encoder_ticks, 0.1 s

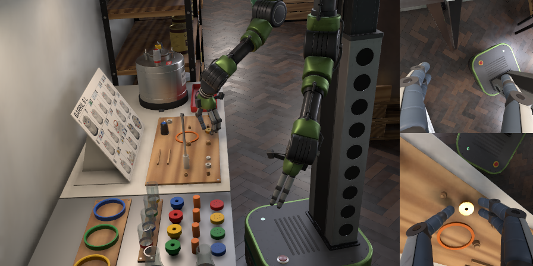R joints -33 -1 69 -37 -74 -73, 387 -88 30, -4 6 -100, -48 87 7, 43, tips 0 -31 145, 12 29 146, -12 30 147. L joints 58 -5 64 15 -107 -8, 240 340 12, 21 -27 -94, -52 -84 12, 126, tips 0 75 145, 12 -74 147, -12 -74 147. Torso joints 817. Base. Camera 670 1498 868, -14 -87 -47, -98 19 -6
1675,2036,2829,1623,1204,1213,43,0,-31,145,12,29,146,-12,30,147,2708,1995,2772,2219,832,1959,126,0,75,145,12,-74,147,-12,-74,147,817,0,0,2048

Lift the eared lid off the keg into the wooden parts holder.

1677,2036,2827,1623,1206,1213,45,0,-31,146,12,31,147,-12,31,146,2707,1995,2772,2219,832,1959,126,0,75,145,12,-74,147,-12,-74,147,817,0,0,2048
